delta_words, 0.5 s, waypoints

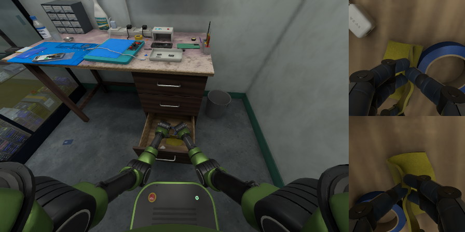R 45 926 488, -7 100 -7, -22 -8 -97, 0, tips 0 -6 146, 12 4 148, -12 5 147. L -58 917 497, 7 99 -8, -2 8 100, 0, tips 0 6 146, 12 -5 146, -12 -4 148. Base. Head 1 52. Camera 995, 0 79 62, 100 0 0

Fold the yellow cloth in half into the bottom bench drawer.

R right 2 down 32 near 20 ccw 1t500511495i500491496m500493497 L right 2 down 39 near 29 ccw 1t500489495i500507498m500510495 B500500500 E500500
